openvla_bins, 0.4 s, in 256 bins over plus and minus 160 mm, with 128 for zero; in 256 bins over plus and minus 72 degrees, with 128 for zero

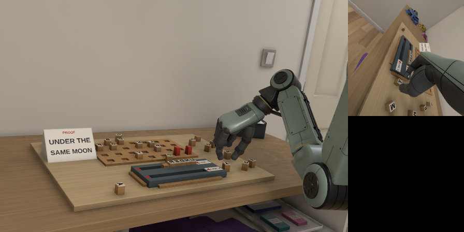R 160 115 1097, -20 87 45, -95 -5 -32, 12, tips 20 34 149, 21 78 150, 8 52 89, -14 48 79. Camera 398, 12 -97 -22

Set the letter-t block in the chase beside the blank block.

126 142 132 128 128 127 27 128 128 128 128 128 128 128 128 128 128 128 128
